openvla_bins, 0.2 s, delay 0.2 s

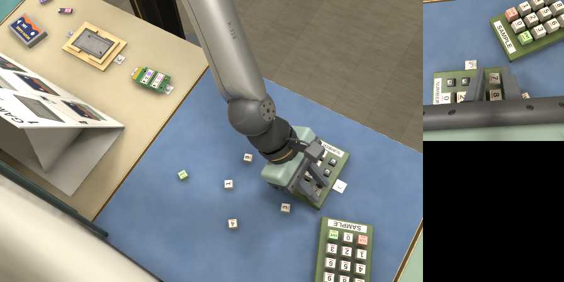R 198 89 783, 60 61 51, -54 79 -29, 25. Base. Camera 822, -11 -41 -90

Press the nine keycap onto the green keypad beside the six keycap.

128 127 125 128 128 128 69 128 128 128
